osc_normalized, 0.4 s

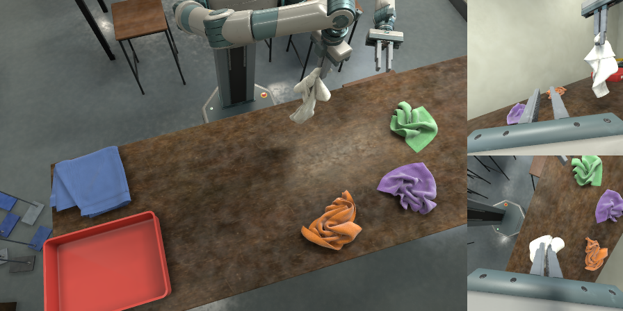R 579 130 412, -1 5 -100, 97 24 0, 5. L 542 425 297, 89 -45 -4, -45 -89 0, 26. Base. Camera 1141 -300 1238, -40 7 -91, 27 96 -4

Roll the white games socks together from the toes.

[0.000, 0.000, 0.000, 0.000, 0.000, 0.000, 0.93, 0.000, 0.000, 0.000, 0.000, 0.000, 0.000, 0.60, 0.000, 0.000, 0.000]
